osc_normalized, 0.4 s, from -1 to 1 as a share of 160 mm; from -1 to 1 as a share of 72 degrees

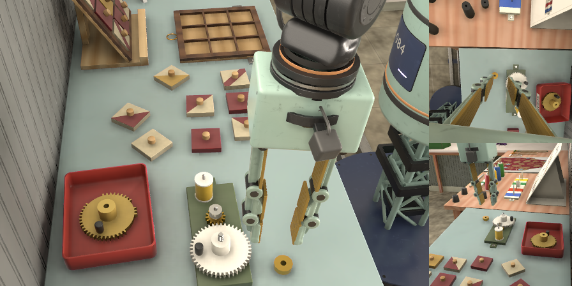R 511 446 108, 8 7 -99, 99 -13 7, 44. Camera 650 848 673, -9 -70 -70, -99 12 1

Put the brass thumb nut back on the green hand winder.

[-0.075, 0.031, -0.069, -0.046, 0.039, 0.214, 0.50]
